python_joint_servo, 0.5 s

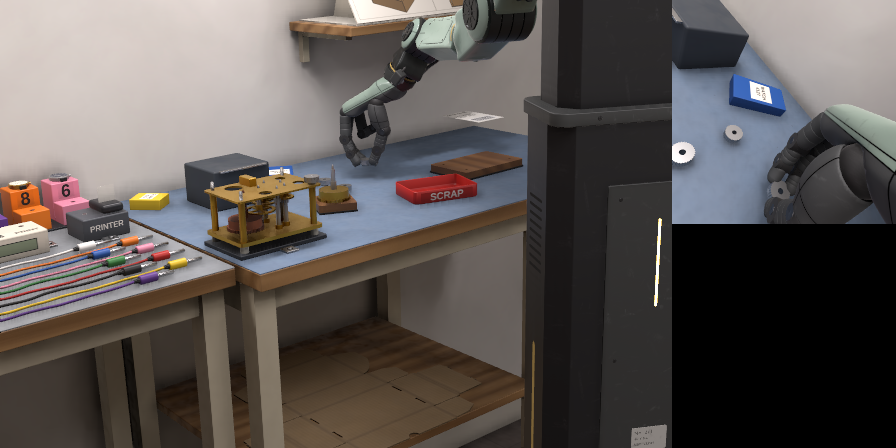R joints -8 33 50 31 -60 -56, 716 189 43, -2 1 -100, 60 80 0, 13, tips 20 38 148, 31 70 150, 8 69 149, -13 51 68. Torso joints 809. Base. Camera -1269 537 510, 95 -14 -29, -15 -99 -4
arm.servo_j([-0.132, 0.576, 0.868, 0.533, -1.039, -0.973])
arm.gripper.move(0.013)
arm.move_thumb(0.020, 0.038, 0.148)
arm.move_index(0.031, 0.070, 0.150)
arm.move_middle(0.008, 0.069, 0.149)
arm.move_ring(-0.013, 0.051, 0.068)
torso.move(0.809)
base.move(0.000, 0.000, 0.000)

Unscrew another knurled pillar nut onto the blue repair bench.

arm.servo_j([-0.108, 0.693, 0.579, 0.602, -0.893, -1.113])
arm.gripper.move(0.000)
arm.move_thumb(0.021, 0.052, 0.143)
arm.move_index(0.029, 0.061, 0.147)
arm.move_middle(0.007, 0.062, 0.146)
arm.move_ring(-0.013, 0.051, 0.067)
